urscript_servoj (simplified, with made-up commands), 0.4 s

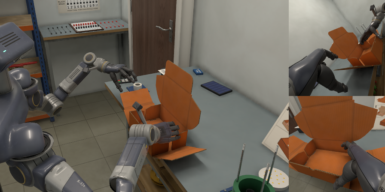R joints 56 86 -85 107 76 -39 70, 524 -68 70, 3 70 -71, 100 1 5, 96, tips -5 -1 122, 21 130 107, 4 130 108, -12 130 105, -31 125 84. L joints 60 57 -38 82 107 -78 -50, 542 276 128, 39 -55 -74, -43 60 -67, 91, tips 15 5 124, 24 -99 127, 6 -102 125, -10 -40 66, -21 -39 60. Torso joints 372. Base. Camera 117 -898 727, 36 81 -47, 91 -40 0
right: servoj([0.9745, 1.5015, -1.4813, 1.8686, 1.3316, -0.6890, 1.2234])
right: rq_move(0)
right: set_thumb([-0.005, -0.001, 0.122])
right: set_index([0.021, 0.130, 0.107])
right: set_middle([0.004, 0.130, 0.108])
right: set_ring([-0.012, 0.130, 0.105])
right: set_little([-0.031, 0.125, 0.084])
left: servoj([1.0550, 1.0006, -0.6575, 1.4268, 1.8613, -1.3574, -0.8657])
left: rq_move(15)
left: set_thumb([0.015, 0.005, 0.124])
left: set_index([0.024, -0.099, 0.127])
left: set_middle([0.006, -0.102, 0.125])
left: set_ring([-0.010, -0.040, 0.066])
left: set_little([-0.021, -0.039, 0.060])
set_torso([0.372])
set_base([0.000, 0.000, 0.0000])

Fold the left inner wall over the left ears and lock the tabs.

right: servoj([0.9729, 1.4936, -1.4852, 1.8564, 1.3443, -0.6851, 1.2081])
right: set_thumb([-0.007, 0.002, 0.122])
right: set_index([0.022, 0.130, 0.107])
right: set_ring([-0.017, 0.130, 0.105])
right: set_little([-0.028, 0.123, 0.086])
left: servoj([1.0834, 0.8311, -0.6479, 1.3119, 1.9347, -1.4303, -1.1422])
left: rq_move(107)
left: set_thumb([0.015, -0.014, 0.125])
left: set_index([0.024, -0.084, 0.125])
left: set_middle([0.006, -0.081, 0.125])
set_base([0.000, 0.000, -0.0001])
